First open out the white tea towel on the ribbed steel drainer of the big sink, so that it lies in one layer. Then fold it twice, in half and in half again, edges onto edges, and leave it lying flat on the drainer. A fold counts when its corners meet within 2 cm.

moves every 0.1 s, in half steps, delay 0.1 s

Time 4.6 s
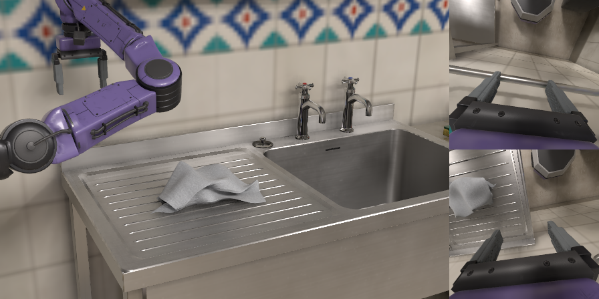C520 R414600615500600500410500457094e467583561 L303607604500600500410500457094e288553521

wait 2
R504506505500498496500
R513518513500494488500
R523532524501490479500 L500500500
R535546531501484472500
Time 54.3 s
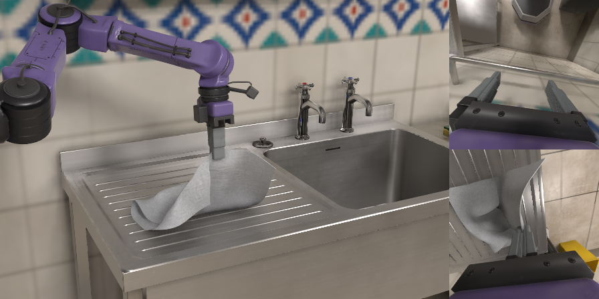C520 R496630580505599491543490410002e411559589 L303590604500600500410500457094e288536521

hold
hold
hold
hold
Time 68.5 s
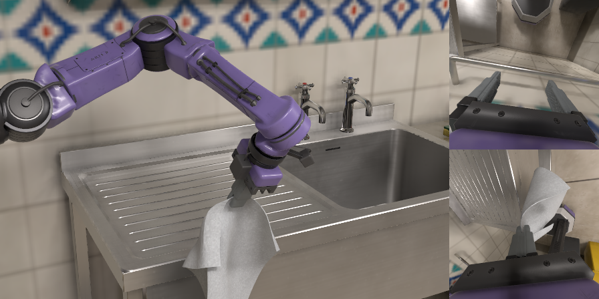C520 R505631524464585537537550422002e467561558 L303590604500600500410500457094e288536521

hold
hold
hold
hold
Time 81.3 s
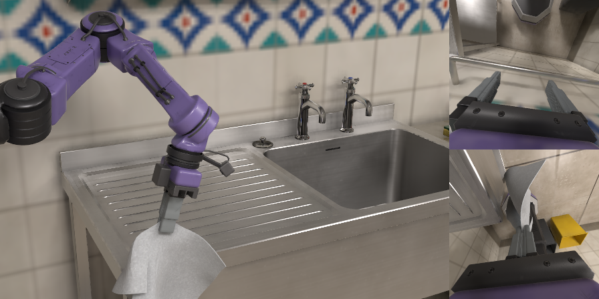C520 R472643516474595484543496410002e435562585 L303590604500600500410500457094e288536521

hold
hold
hold
hold
hold
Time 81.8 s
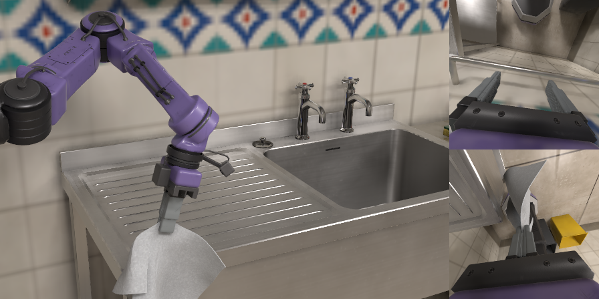C520 R472643516474595484543496410002e435562585 L303590604500600500410500457094e288536521

hold
hold
hold
hold
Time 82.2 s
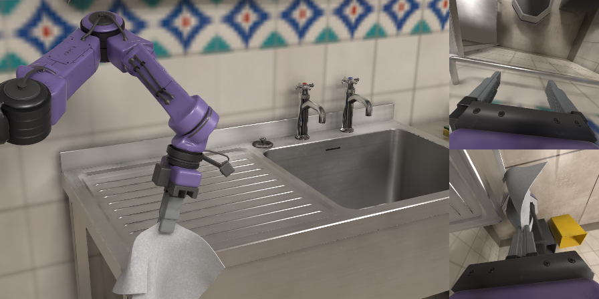C520 R472643516474595484543496410002e435562585 L303590604500600500410500457094e288536521

hold
hold
R484506511493504496500
R467512522485510491500
R451518533478516486500
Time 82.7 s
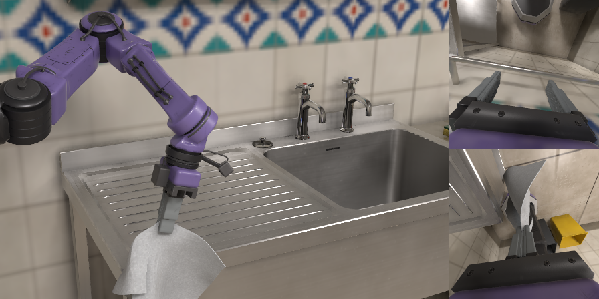C520 R471643517475595482542494409002e434562586 L303590603500600500410500457094e288536521

R445522539474518484500
R444524541474518484500
R449526541476516485500
R453528542480512487500
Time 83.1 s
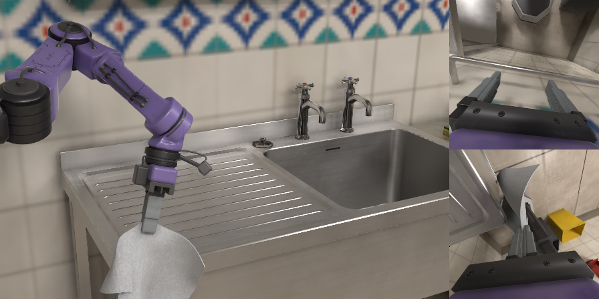C520 R461648524482593469530475408002e409571592 L303590604500600500410500457094e288536521

R457530544483510490500
R458530545482510491500
R461530549484510492500
R462530550485510491500
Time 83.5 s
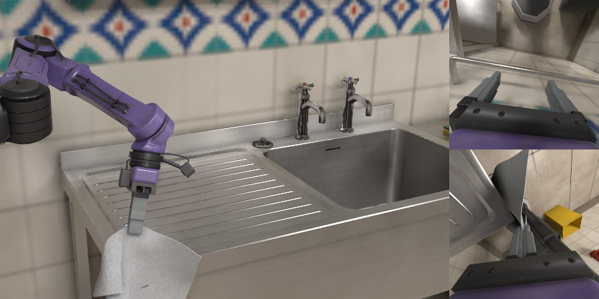C520 R453653532486590459522463410002e390578591 L303590604500600500410500457094e288536521

R462528550486508489500
R464526551487502490500
R466524552492494490500
R467522553495490492500
